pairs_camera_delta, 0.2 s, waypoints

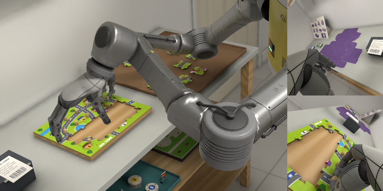R -137 12 1796, 8 86 51, -57 46 -68, 0, tips 18 39 122, 19 63 124, 7 47 74, -11 45 66. L -151 72 1170, 10 85 52, 93 -27 25, 104, tips 9 10 133, 25 -112 135, 6 -113 135, -11 -113 131. Base. Camera 1764, -10 -85 -52

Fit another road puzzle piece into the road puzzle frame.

R: position x=+0 y=+3 z=+2 rotation rx=+0.0 ry=+0.1 rz=+0.1 thumb thumb_x=+0 thumb_y=+3 thumb_z=-1 index index_x=+1 index_y=-4 index_z=-2 middle middle_x=+0 middle_y=+0 middle_z=+1 ring ring_x=+0 ring_y=+0 ring_z=+0 | L: position x=+0 y=+1 z=+0 rotation rx=-0.1 ry=+0.3 rz=+0.2 | base forward=+0 left=+0 turn_left=+0.0
